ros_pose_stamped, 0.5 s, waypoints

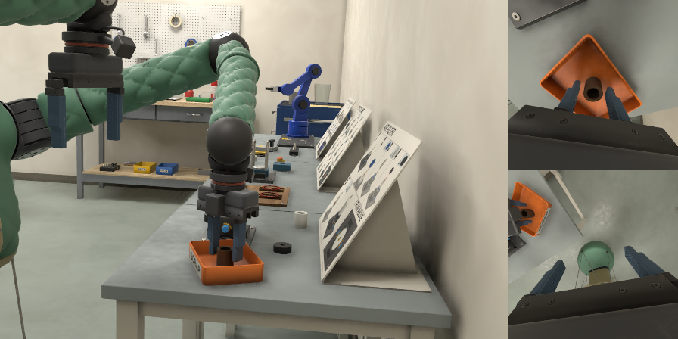R 541 -146 1060, 0 0 -100, -10 -99 0, 110. L 688 70 835, 0 0 -100, 95 -32 0, 46. Camera 1039 -846 1166, -31 93 -17, 95 32 5
right_pose: {position: {x: 0.5412, y: -0.1461, z: 1.0602}, orientation: {x: -0.999, y: 0.050, z: -0.001, w: 0.001}}
right_gripper: {position: 0.1100}
left_pose: {position: {x: 0.6881, y: 0.0700, z: 0.8347}, orientation: {x: -0.811, y: -0.585, z: -0.001, w: 0.000}}
left_gripper: {position: 0.0463}

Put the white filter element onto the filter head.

right_pose: {position: {x: 0.5407, y: -0.1465, z: 1.0604}, orientation: {x: -0.999, y: 0.050, z: -0.001, w: 0.000}}
left_pose: {position: {x: 0.6946, y: 0.1106, z: 0.8850}, orientation: {x: -0.790, y: -0.613, z: -0.001, w: 0.001}}
left_gripper: {position: 0.0533}
